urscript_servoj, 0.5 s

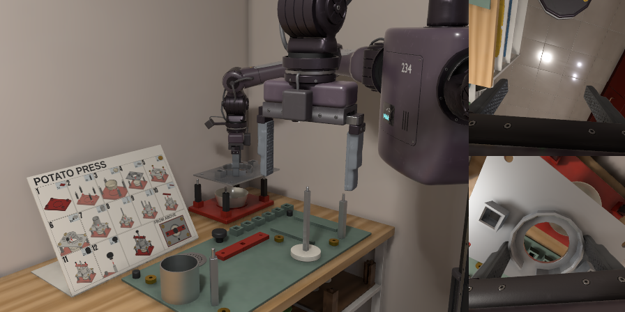R joints 91 84 -105 67 -77 6 -98, 381 -632 164, 0 1 -100, -15 -99 -1, 101. L joints 167 51 -144 123 -82 41 -165, 377 277 423, 0 0 -100, -78 62 0, 110. Torso joints 864. Base. Camera 530 888 615, -9 -96 -26, -100 10 -1
servoj([1.5844, 1.4653, -1.8264, 1.1652, -1.3500, 0.1062, -1.7087]) # right
rq_move(22) # right
servoj([2.9179, 0.8874, -2.5059, 2.1413, -1.4248, 0.7237, -2.8856]) # left
rq_move(0) # left
set_torso([0.864])
set_base([0.000, 0.000, 0.0000])

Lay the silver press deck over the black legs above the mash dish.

servoj([1.5498, 1.2580, -1.9847, 0.7251, -1.2658, 0.3179, -1.9004]) # right
rq_move(45) # right
servoj([2.9222, 0.8938, -2.5083, 2.1463, -1.4281, 0.7213, -2.8869]) # left
set_base([0.000, 0.000, -0.0001])
